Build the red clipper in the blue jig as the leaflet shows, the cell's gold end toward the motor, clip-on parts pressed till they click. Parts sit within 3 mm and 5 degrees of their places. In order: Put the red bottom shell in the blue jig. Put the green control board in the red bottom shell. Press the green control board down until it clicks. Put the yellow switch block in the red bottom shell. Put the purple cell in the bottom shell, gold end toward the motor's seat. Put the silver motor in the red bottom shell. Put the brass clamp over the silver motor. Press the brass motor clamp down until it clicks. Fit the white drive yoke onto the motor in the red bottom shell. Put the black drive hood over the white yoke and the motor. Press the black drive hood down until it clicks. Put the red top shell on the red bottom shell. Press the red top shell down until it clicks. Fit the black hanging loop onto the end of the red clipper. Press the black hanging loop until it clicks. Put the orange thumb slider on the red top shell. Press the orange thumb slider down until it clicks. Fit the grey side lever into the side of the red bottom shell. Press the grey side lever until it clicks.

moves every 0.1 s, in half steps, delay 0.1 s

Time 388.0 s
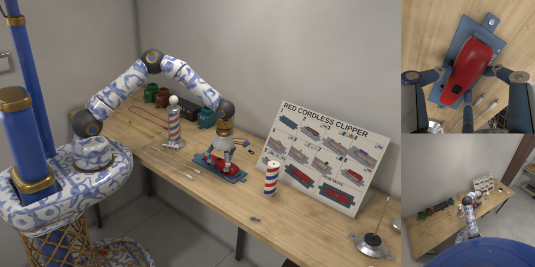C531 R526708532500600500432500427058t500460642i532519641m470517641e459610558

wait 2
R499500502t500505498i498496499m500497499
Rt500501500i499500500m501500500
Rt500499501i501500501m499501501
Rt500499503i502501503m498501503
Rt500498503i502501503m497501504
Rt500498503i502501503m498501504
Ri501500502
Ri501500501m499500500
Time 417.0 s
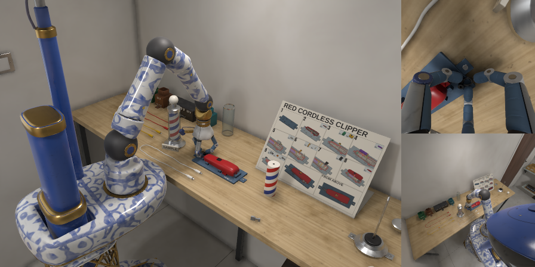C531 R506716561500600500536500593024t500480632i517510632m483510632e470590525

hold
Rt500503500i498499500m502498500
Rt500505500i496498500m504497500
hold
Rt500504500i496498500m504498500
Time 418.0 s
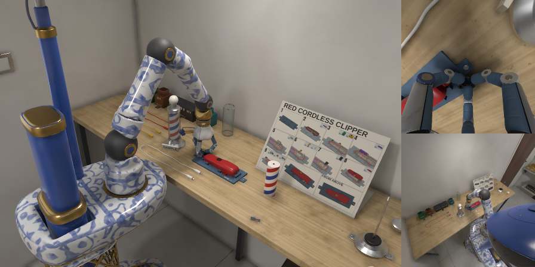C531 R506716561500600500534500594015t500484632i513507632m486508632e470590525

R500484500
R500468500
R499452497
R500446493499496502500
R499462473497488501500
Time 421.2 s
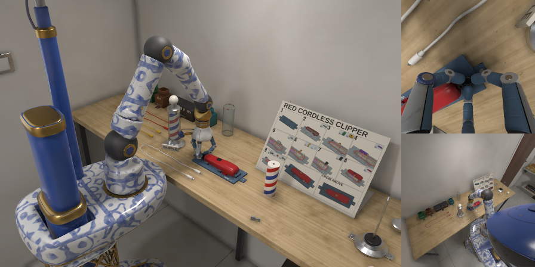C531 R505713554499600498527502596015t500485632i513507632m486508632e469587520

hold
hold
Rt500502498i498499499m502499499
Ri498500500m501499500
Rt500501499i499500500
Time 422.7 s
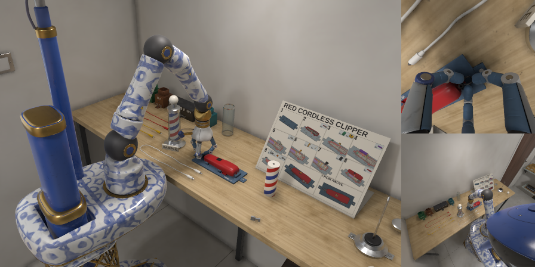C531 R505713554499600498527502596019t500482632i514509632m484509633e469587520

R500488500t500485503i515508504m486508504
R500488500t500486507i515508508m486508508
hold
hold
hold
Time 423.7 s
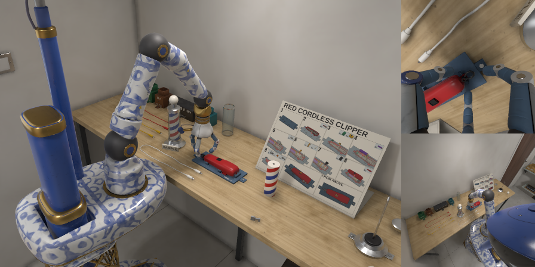C531 R505708553501600496533504594061t500463640i534519640m466519641e466585518

R518490464476550486500t500499501
R518496464475550483500
R514500473481536485500
R509504484490520490500
R503510492
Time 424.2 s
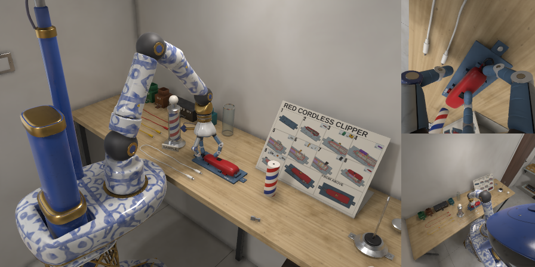C531 R510706544507597476567513573062t500461641i534519640m466520641e462586523

R499512497498502499500
R500510500
R500512500
Rm501500501
Ri502501502
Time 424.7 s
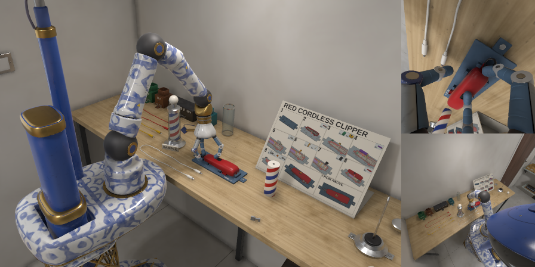C531 R510707543508597475569512571061t500461641i532518639m465518639e462587525

R499510497m501501502
Ri502502503m502502502
Ri503503503
R499514497
R499518497497500501500
R499522497i504503503m502503502
R498526496i504504504
R499528494i505505504
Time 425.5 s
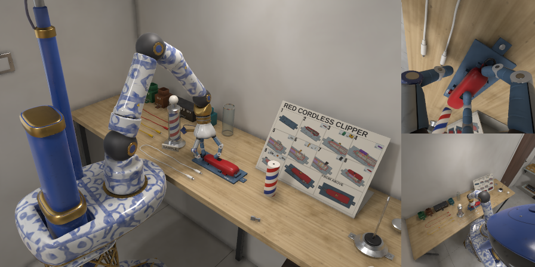C531 R510708544510596475569511571060t500461641i532517639m465518640e462587526

R500532493i506505505m504504503
Ri507506505m505504503
Ri508507506m506505504
hold
Ri509508506m506506504
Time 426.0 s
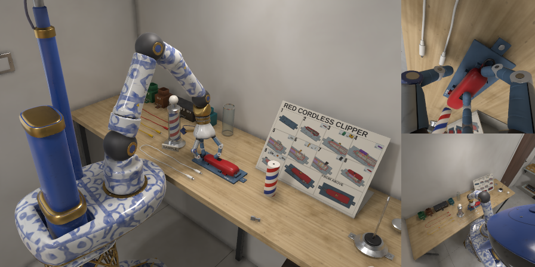C531 R510708544511597476569510572060t500461641i531517638m464518639e462587526

R500532493m507506504
R499536494492500504500i510509507
R499540494491500503500m507506504
R502538494491500503500i511510507m508507504
hold
Ri513511508m510508504
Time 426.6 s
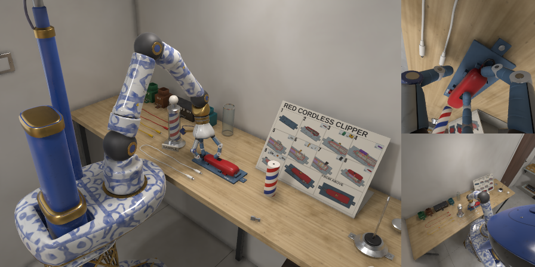C531 R510708544513596475570509571061t500461641i531517638m463518640e461587527

Ri513512508
R500540493i514513507m510508503
Ri514513507m510509503
Ri515513507m511509503
Ri515514507
Rm512509502
Ri516514507
Rm513509502
Ri516514507
Rm513509502
Ri516514507
Rm514509502
hold
Ri516515507m514509501
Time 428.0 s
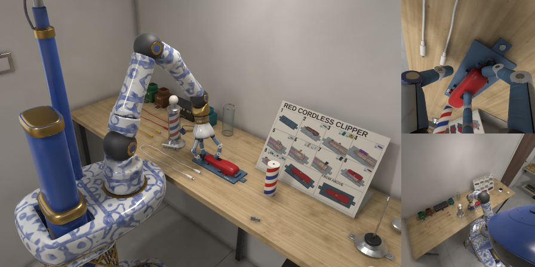C531 R510708543513596475570509571061t500461641i532518639m465519641e461587527

R505502503500500500500t500500499i516514506m515509500
hold
Ri514511503m506503499
Ri502501500m494495500
Ri500499499m492494500
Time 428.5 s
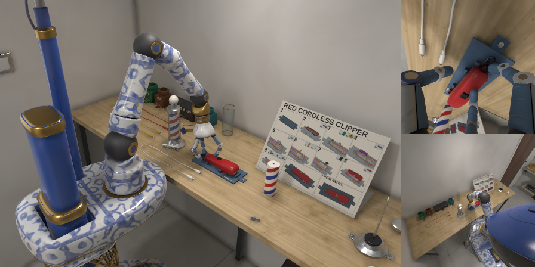C531 R511707544514596476570508571066t500461640i541527644m477528640e460586525

Ri499498499m491494500
R499502497t500503497i494494496m497494495
R499490497t500510493i488490491m504492493
R498470499t500511493i486490491m508493493
R497448501i488492494m509494497
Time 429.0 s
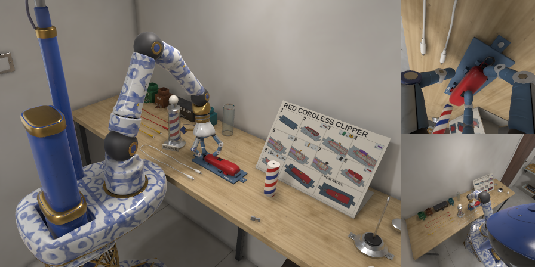C531 R511705544513596475570509571050t500468635i531518637m473516635e460586525

R484446501499498502500t500503499i491494498
R461466505501496503500t500501500i495497499m505497500
R429486512502494504500t500503500i495497500m504498500
R394496520504490505500t500505500
R374500528505488506500t500502499i499500499m501499499
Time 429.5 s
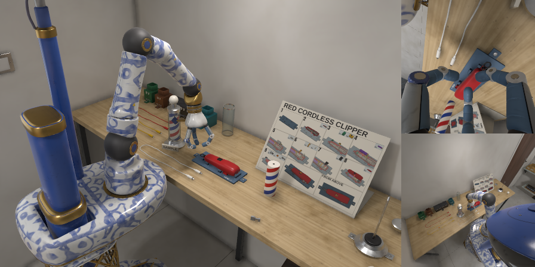C531 R499696546512596477567509574030t500475633i519511633m482511633e453581517

R369502536507488507500t500501499i500500499m501499499
R371502543507488507500t500503500i499500500
R377502552507488507500t500500501i499499500
R384500559507486507500
R390502565506486509500t500501500
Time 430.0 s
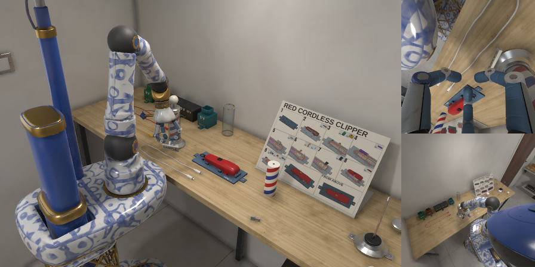C531 R465696557510598484557507582026t500478633i518510632m483510632e443577511

R397502573507488507500
R405502578507488507500
R410500586509486508500t500501500
R416500595509486508500t500501500
R424502601508486506500
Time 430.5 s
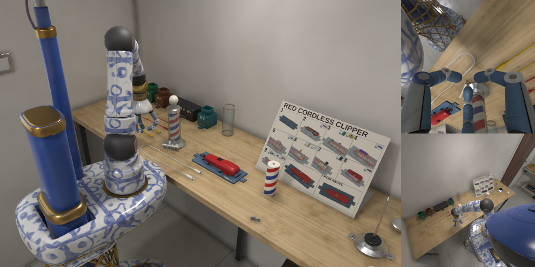C531 R439696577507599490546505588025t500479633i518510632m483510632e438580520

R429502607508486506500
R436502614510486507500
R445502622510486507500
R452502627509488504500
R457506633509488504500
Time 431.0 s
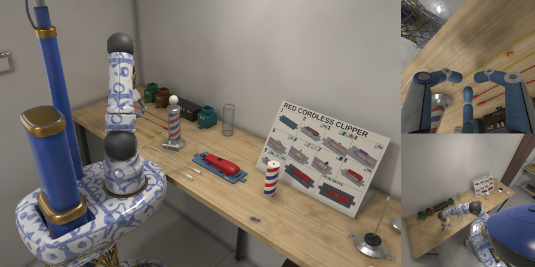C531 R421696607503600497535502594024t500480633i518510632m483510632e434590538

R469518624509488504500
R480536600509490504500
R489544570508494503500
R495538535
R500524514
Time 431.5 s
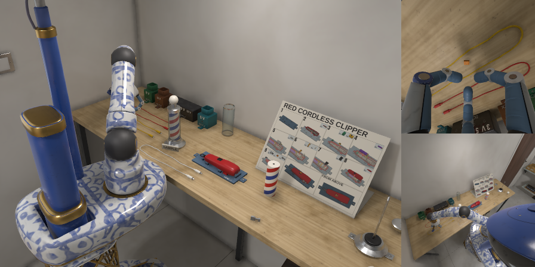C531 R414703632501600502527497596024t500480633i518510632m483510632e431609557

hold
hold
hold
R500502500500498500500
hold
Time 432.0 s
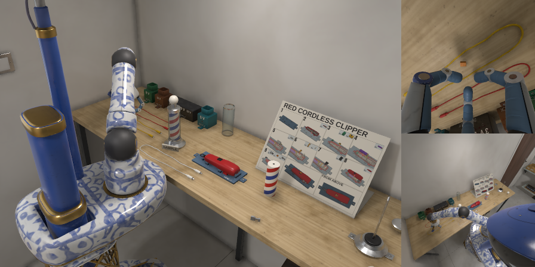C531 R414705633501600503527496596024t500480633i518510632m483510632e431611558

hold
hold
hold
hold
hold
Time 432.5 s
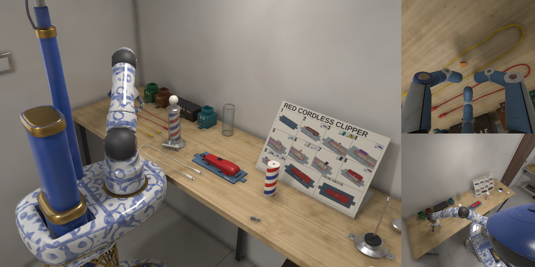C531 R414706633501600503526497596024t500480633i518510632m483510632e431611558

hold
hold
hold
hold
hold
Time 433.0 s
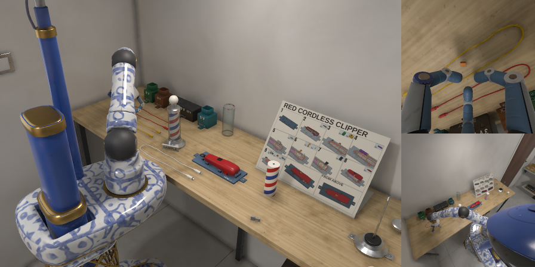C531 R414706633501600503526497596024t500480633i518510632m483510632e431611558

hold
hold
hold
hold
hold
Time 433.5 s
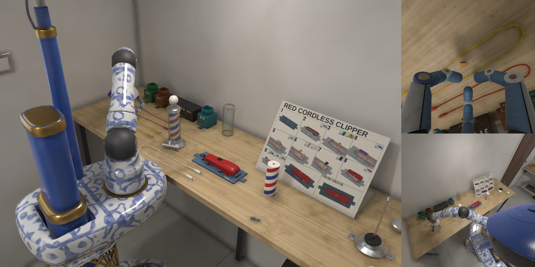C531 R414706633501600503526497596024t500480633i518510632m483510632e431611558

hold
hold
hold
hold
hold
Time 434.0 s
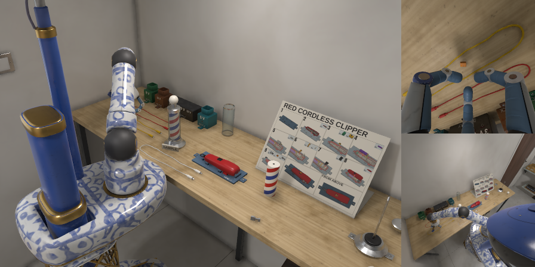C531 R414706633501600503526497596024t500480633i518510632m483510632e431611558

hold
hold
hold
hold
hold
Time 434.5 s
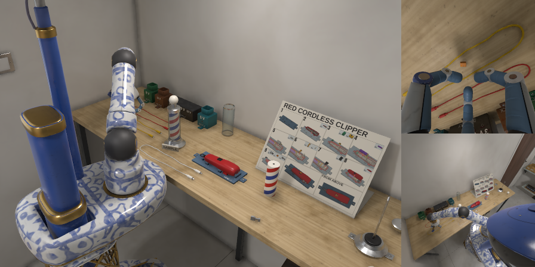C531 R414706633501600503526497596024t500480633i518510632m483510632e431611558

hold
hold
R501506496
R500518490497500501500
R499538487496500502500
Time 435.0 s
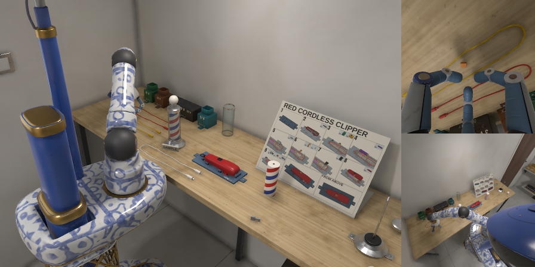C531 R414707633501600503526497596024t500480633i518510632m483510632e431611558

R497550486496498502500
R498542492
R499526497
R501512498
hold
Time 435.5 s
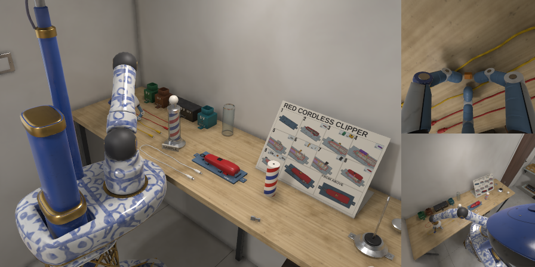C531 R414716631500600501525499597024t500480633i518510632m483510632e431615561

hold
hold
hold
hold
hold
